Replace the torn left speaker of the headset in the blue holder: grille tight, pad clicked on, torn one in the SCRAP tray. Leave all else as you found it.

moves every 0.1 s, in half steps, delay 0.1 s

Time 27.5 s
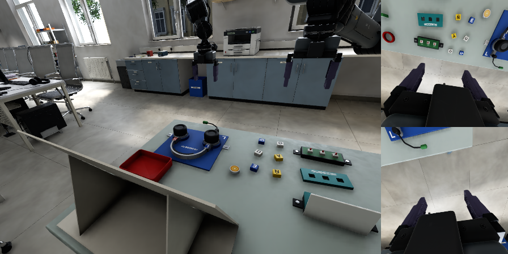C529 R515554463500600500411500545094e508459531 L584542376500600500411500546094e660517415

hold
B502495506
B508484520
B516471536
B523461548
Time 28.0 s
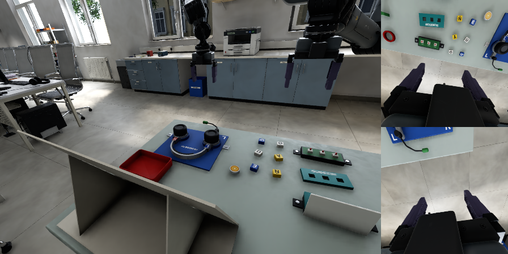C529 R511554458500600500409500542094e503459527 L584542374500600500409500542094e658517416

B525458552
B522462548
B515472536
B507487518
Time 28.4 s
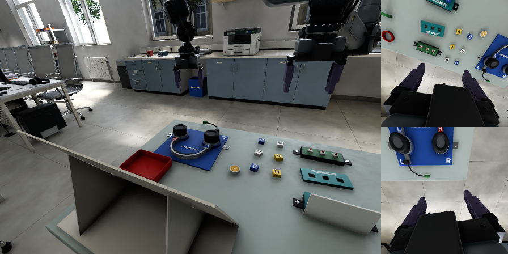C529 R494553436500600500404500528094e477459504 L579541364500600500404500528094e647517417

hold
hold
hold
hold
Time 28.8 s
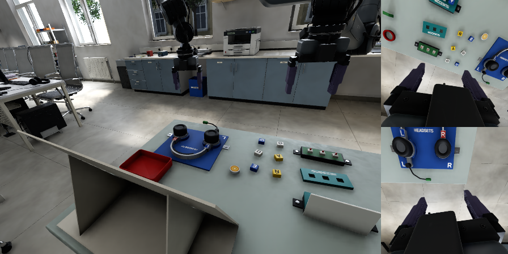C529 R494554434500600500403500526094e473459499 L580542363500600500403500526094e645517417

hold
hold
hold
hold
R501500498
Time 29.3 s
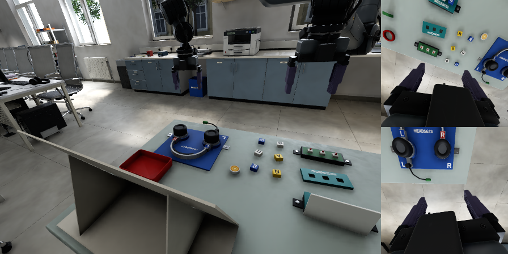C529 R493554434500600500403500526094e473459499 L579542363500600500403500526094e645517417

R502502497
R504502495500502497500e499500494
R505502494e498496493
R504502491500502497500e499502492
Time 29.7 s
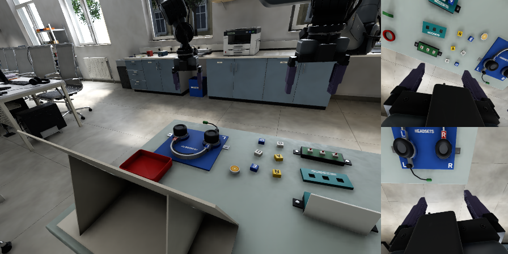C529 R494554433501600500404501527094e473459498 L580542363500600500403500526094e645517417

R506506489500504497500e499506492
R507506488500504497500e499508492
R508504486498502496500e500506490
R509504484498502496500e498502489
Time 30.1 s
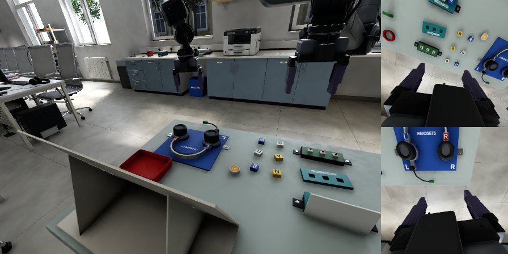C529 R496555431503600499404503529094e472461496 L580542363500600500403500526094e645517417

R509504484501502496500e498506486
R509504482501502496500e498506483
R510504480499504494500e499506482
R508502479e498504483
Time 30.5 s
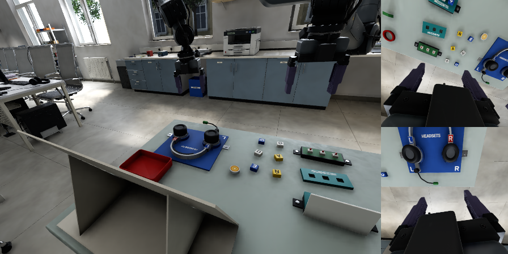C529 R498556427507600499405507531094e472462493 L579542363500600500403500526094e645517417

R508502479500502497500e498504479
R507502478500502497500e498502476
R505500476500502497500e498502476
R503498475500502497500e497498473
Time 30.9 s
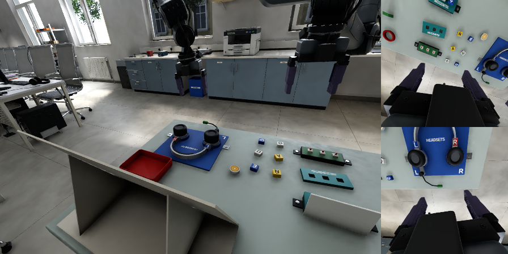C529 R499557422509600499406509532094e472463488 L580542363500600500403500526094e645517417

R503498475e496494475
R499498474500502500500e496490472
R497496478e497492473
R494494478500502500500e498492476
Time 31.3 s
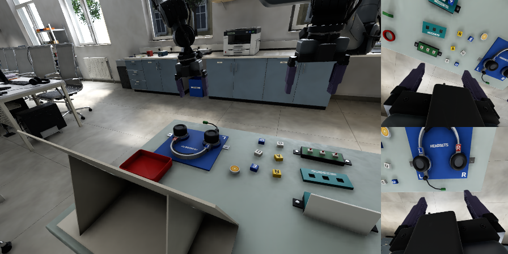C529 R500556416510600499406510534094e471462483 L579541363500600500403500526094e645517417

R493494480502502501500e496486475
R488490479500502503500e497484473
R486490479500502503500e498484476
R486490482500502503500e498486479
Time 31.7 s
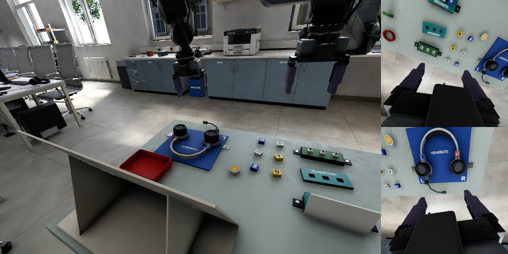C529 R497554411509600499407508535094e470459477 L579541363500600500403500526094e645517417

R485488484500504503500e498482479
R481488486502504504500e498480483
R479488484501502506500e498482486
R482488487501502506500e499484484
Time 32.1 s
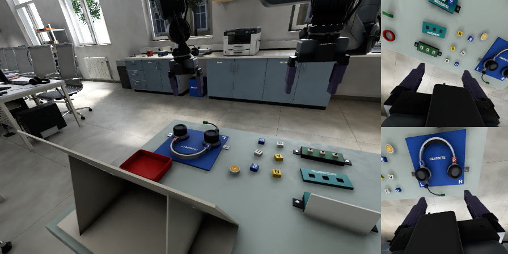C529 R494552408506600500407505537094e470455473 L579542363500600500403500526094e645517417

R481488488e498480489
R480490490500502503500e499482492
R480490493499504504500e499486494
R485490494499504504500e500486490
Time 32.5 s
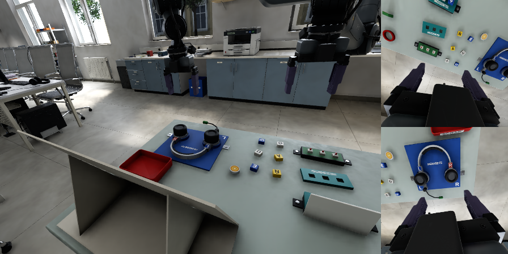C529 R489549405502600500408502540094e470450470 L579541363500600500403500526094e645517417

R486492495500502503500e500488490
R488492496500502503500
R491494498
R496498499
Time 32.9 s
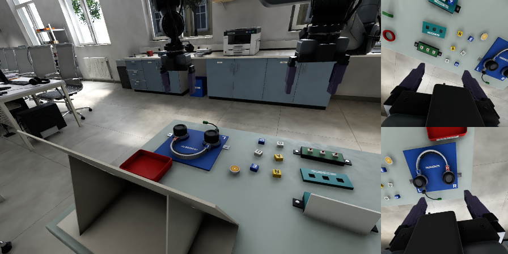C529 R486547404500600500409500541094e470448469 L579542363500600500403500526094e645517417

hold
hold
R500500500
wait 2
L498500499
L494494495496504499500
L480486487486510499500
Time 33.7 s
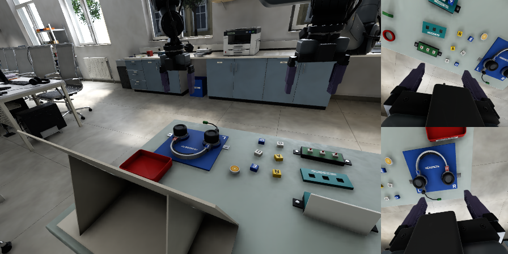C529 R486547404500600500409500541094e470448469 L579541363500600500404500526094e645517416

L464476478476516499500
L449464472468524499500e488484476
L431452472460532500500e483478472
L415442477454540501500e484472461
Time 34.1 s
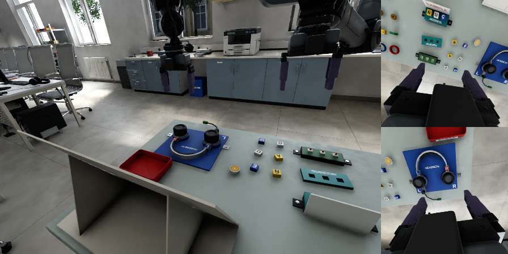C529 R486547404500600500409500541094e470448469 L572536359500599483408507537094e644515412

L405440484452546501500e485466454
L397440498450552503500e484462451
L387448518452558504500e484456451
L379472539460560510500e486456452
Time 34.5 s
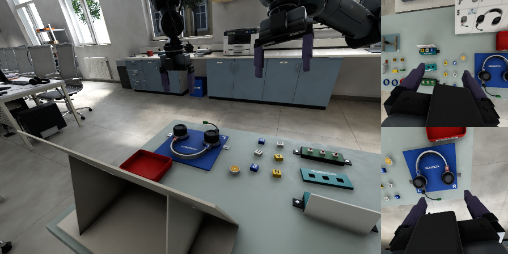C529 R486547404500600500409500541094e470448469 L551523355488586450425525561094e640507402

L385504557478556519500e488460459
L404530568496548522500e492466467
L425544574511540518500e495470474
L447554575519536514500e496474479
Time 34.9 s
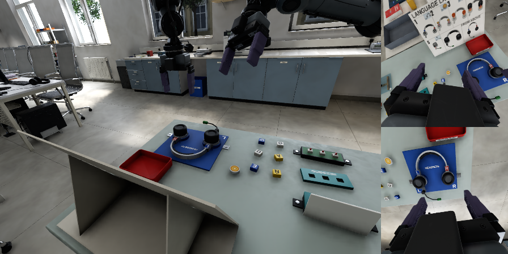C529 R486547404500600500409500541094e470448469 L526523366457572446451532581094e637497393

L466558572524532508500e498476479
L487560565526526502500e499478482
R500498500 L500556557526522499500e499480484
L508550546524518495500e498482486
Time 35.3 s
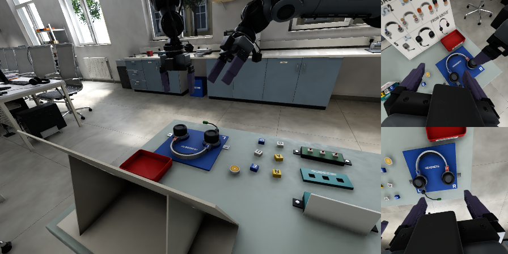C529 R486547404500600500409500541094e470448469 L518535382442575469470515594094e636492388

R500500500 L514542535520512493500e498484489
L514530525515508494500e499488492
L511520516511504496500e499492494
L505510506
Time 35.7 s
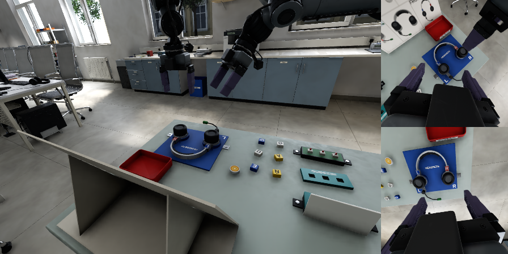C529 R486547404500600500409500541094e470448469 L521545390443581486480502598094e636488386

hold
hold
hold
R500504500 L500502500
R500514500e500510497 L500512500e498512499
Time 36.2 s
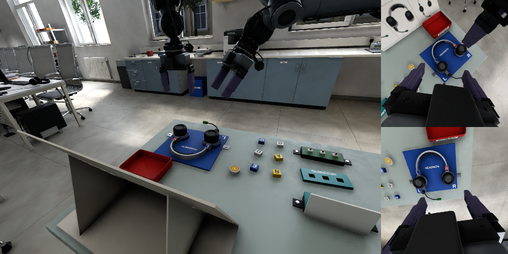C529 R486547404500600500409500541094e470448469 L521546391444582489481500598094e636488386

R500526500e500524497 L500528500e498526499
R500538500e500538497 L502540501e499538502
R502550501e501542496 L499548502e500542503
R500548500e501542496 L500548500e500542503
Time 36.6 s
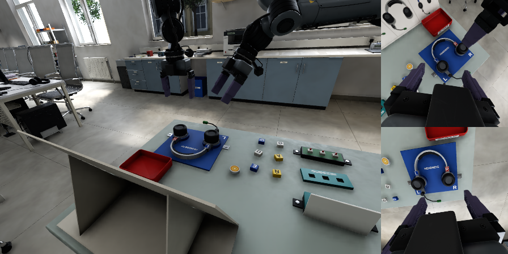C529 R486554404500600500409500541094e470456468 L521553391444582489481500598094e636496386

R500536500e500538500 L500538500e500538500
R500538500e500538500 L500536500e500538500
R500538500e500538500 L500536500e500538500
R500536500e500538500 L500536500e500538500
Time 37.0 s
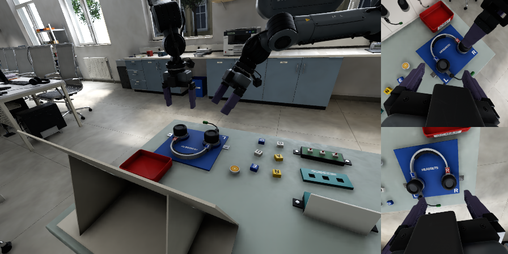C529 R486563404500600500409500541094e470462468 L521561391444582489481500598094e636502386

R500534500e500538500 L501536498e498538499
R500540500e501540498 L500542500e500540500
R500540500e501540498 L500540500e500538500
R500536500e500538500 L500536500e500538500
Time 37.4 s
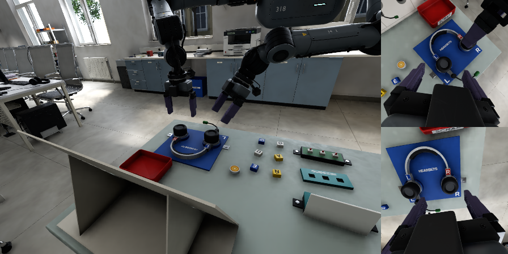C529 R486571404500600500409500541094e470471468 L521570391444582489481500598094e636511386

R500534500e500538500 L500532500e498538499
R500526500e499536502 L500526500e498534499
R500514500 L500514500e498520499
hold
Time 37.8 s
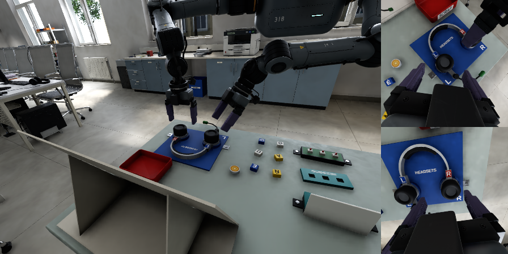C529 R486579404500600500409500541094e470479469 L521577391444582489481500598094e636519386

R498500499
hold
hold
R502508501500500500460 L493512500500500500484
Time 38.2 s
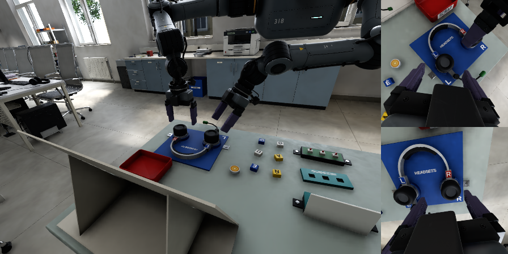C529 R486579404500600500409500541094e470480469 L521578391444582489481500598094e636520386

R500514500500500500460 L484524498
R499516502502500501460 L478532496
R500516503 L474536495
R502516501 L478534496
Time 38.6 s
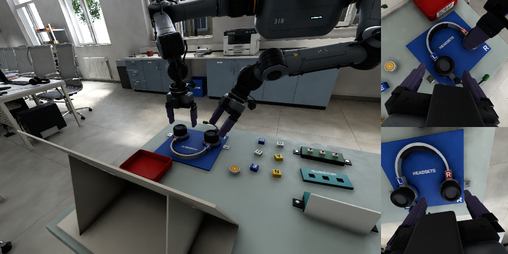C529 R486582404500600500409500541086e470481468 L517583390444582489481500598084e633520388

R500516500498500499460 L481526498
R500510500498500499460 L485522496
R499502502500500500460 L488518499
R500500500500500500472 L493510500
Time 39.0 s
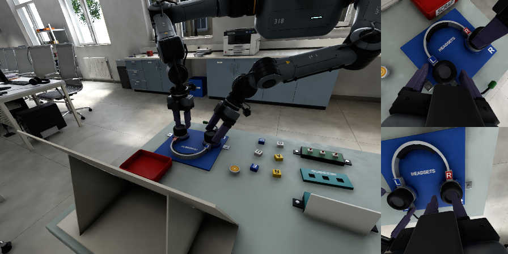C529 R486584404500600500409500541021e470482468 L513590390444582489481500598078e628521392

hold
hold
L501500498500500500470
hold
hold
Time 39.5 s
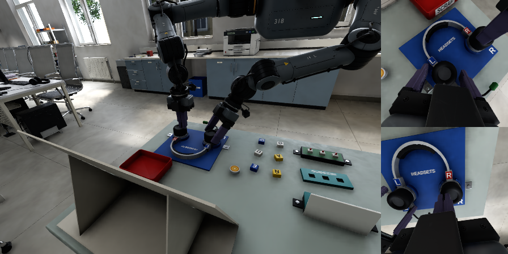C529 R486584404500600500409500541005e470482468 L513590390444582489481500598078e627521392

hold
hold
hold
hold
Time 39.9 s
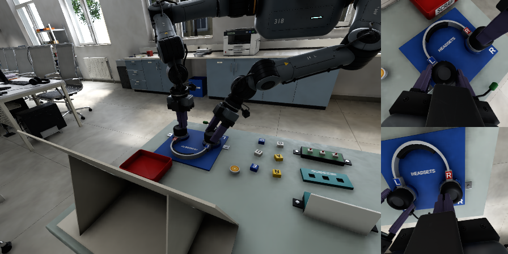C529 R486584404500600500409500541005e470482468 L513590390444582489481500598058e628521392

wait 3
R500508500
R500516500 L502500501
R502518501
R504522501
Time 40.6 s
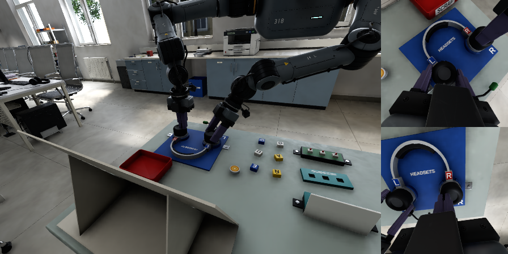C529 R486585404500600500409500541005e470482467 L513590390444582489481500598058e628521392

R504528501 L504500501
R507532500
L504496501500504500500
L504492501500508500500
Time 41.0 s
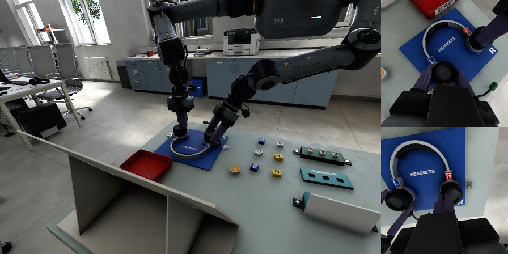C529 R486585404500600500409499541005e470482467 L513590390444582489481500598058e628521392

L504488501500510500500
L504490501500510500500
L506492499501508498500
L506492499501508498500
